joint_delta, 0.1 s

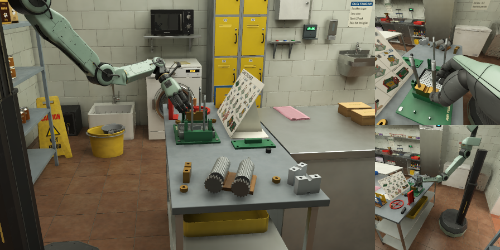R joints -43 35 60 -48 -98 139, 666 295 988, 55 1 -83, 0 -100 0, 35, tips 19 29 148, 27 82 150, 5 83 150, -16 83 146. Torso joints 773. Base. Camera 517 -1319 1460, 9 94 -33, 100 -9 0

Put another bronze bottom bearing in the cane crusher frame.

R496459617488454429517t500492500i500509500m500509500r500510500 B500500500
